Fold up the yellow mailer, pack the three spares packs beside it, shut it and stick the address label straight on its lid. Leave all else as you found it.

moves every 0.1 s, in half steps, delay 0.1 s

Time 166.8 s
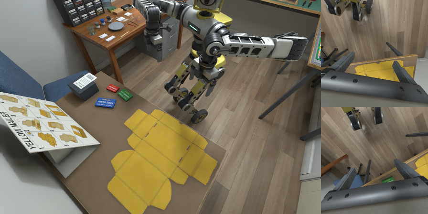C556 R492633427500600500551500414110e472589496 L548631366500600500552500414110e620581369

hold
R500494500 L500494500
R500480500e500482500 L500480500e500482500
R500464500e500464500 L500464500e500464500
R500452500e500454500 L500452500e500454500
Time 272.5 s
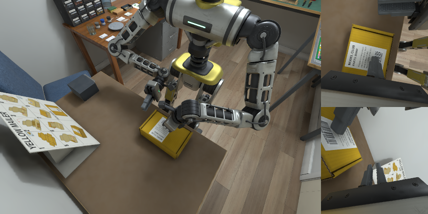C556 R483643341458515410480402494012e444619424 L510656331464591522558504581000e599627323

L502518502
hold
hold
R484472509500500500538 L507464497500500498510
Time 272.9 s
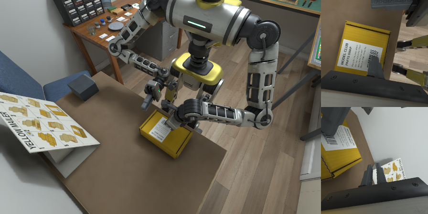C556 R483643341458514410480402494012e444619424 L511658331463590522558504581000e600628324

R472448519 L517422489500500498527
R478458516 L539414471
L563432454500500500524
R500498500 L575444444
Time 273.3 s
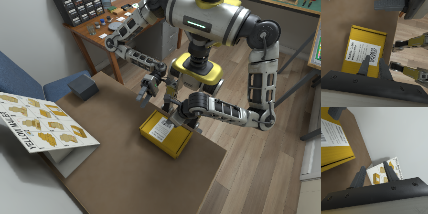C556 R479635344458515410480402494050e440614428 L517644327464591522558503581042e604622318

L572450447
L545470468
L517490489
hold
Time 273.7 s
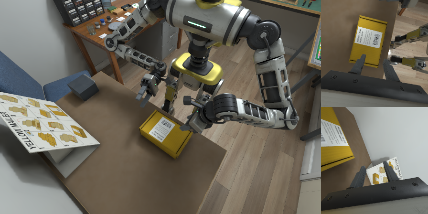C556 R479635344458514410480402494050e440614428 L529635319464591522558504581050e613617316

hold
hold
hold
hold
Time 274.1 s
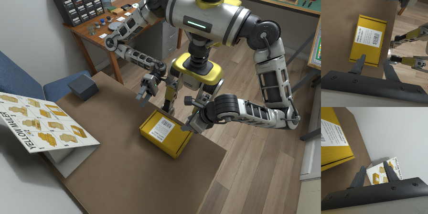C556 R479635344458514410480402494050e440614428 L529635318464591522558503581050e613616316

hold
hold
hold
hold
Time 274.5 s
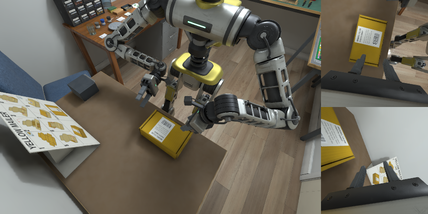C556 R479635344458514410480402494050e440614428 L529635318464591522558503581050e613616316

done
